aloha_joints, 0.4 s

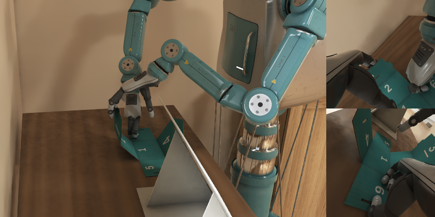R joints 93 5 -145 75 21 7 81, 467 -2 -3, -6 2 -100, 33 95 0, 20, tips 16 22 106, 17 72 107, 6 44 75. L joints 35 15 -43 108 7 -85 38, 502 75 113, 5 0 -100, -99 16 -5, 96, tips 15 12 123, 21 -106 124, 4 -106 125. Torso joints 316. Base. Camera 830 1206 633, -32 -86 -39, -94 33 5
[0.603, 0.266, -0.748, 1.884, 0.119, -1.488, 0.655, 1.00, 0.015, 0.012, 0.123, 0.021, -0.106, 0.124, 0.004, -0.106, 0.125, 1.629, 0.083, -2.537, 1.314, 0.374, 0.117, 1.406, 0.21, 0.016, 0.022, 0.106, 0.017, 0.072, 0.107, 0.006, 0.044, 0.075, 0.316, 0.000, 0.000, 0.000]

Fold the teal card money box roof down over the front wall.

[0.521, 0.296, -0.769, 2.033, 0.070, -1.556, 0.692, 1.00, 0.016, 0.012, 0.123, 0.021, -0.106, 0.124, 0.004, -0.107, 0.125, 1.617, 0.074, -2.547, 1.304, 0.374, 0.117, 1.409, 0.23, 0.017, 0.022, 0.106, 0.016, 0.075, 0.111, 0.006, 0.044, 0.075, 0.316, 0.000, 0.000, 0.000]
